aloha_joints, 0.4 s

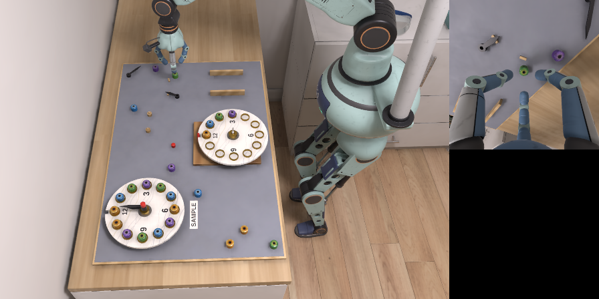R joints 11 49 73 1 52 72, 598 -122 74, 0 0 -100, 11 -99 0, 44, tips 0 -30 146, 26 15 146, -26 15 146. Torso joints 309. Base. Camera 469 1031 1126, -3 -59 -81, -100 4 0
[0.199, 0.855, 1.281, 0.025, 0.915, 1.251, 0.31, 0.000, -0.030, 0.146, 0.026, 0.015, 0.146, -0.026, 0.015, 0.146, 0.309, 0.000, 0.000, 0.000]

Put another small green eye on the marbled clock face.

[0.199, 0.914, 1.283, 0.026, 0.853, 1.249, 0.20, 0.000, -0.021, 0.146, 0.019, 0.011, 0.146, -0.019, 0.012, 0.146, 0.309, 0.000, 0.000, 0.000]
